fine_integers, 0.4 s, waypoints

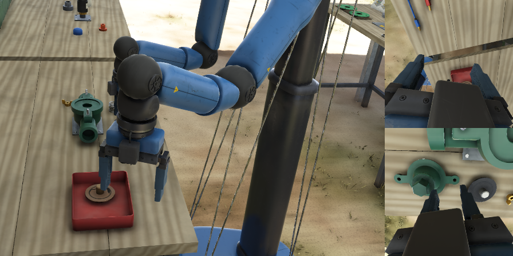R 429 -147 88, 5 0 -100, -5 -100 0, 44. L 628 458 269, 3 1 -100, 78 -62 1, 94. Camera 910 1146 810, -44 -76 -48, -89 45 9
42865,-14741,8760,-31370,749,-786,4357,62785,45789,26908,28268,13676,455,9400

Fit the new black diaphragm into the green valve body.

37917,-23324,5815,-31155,3947,30,4357,62787,45820,26895,28273,13676,458,9400
